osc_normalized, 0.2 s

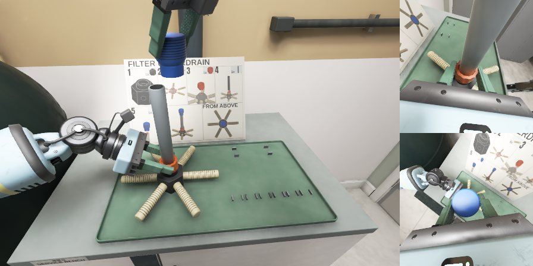R 557 9 367, 34 35 -87, 73 -68 1, 54. L 551 39 89, -2 -88 -47, -100 2 0, 45. Base. Head -6 37. Camera 212 -9 431, 80 -8 -60, -10 -100 0

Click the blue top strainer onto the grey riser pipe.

[-0.014, 0.129, -0.025, 0.000, 0.000, 0.000, 0.16, 0.000, 0.000, 0.000, 0.000, 0.000, 0.000, 0.22, 0.000, 0.000, 0.000, 0.000, 0.000]
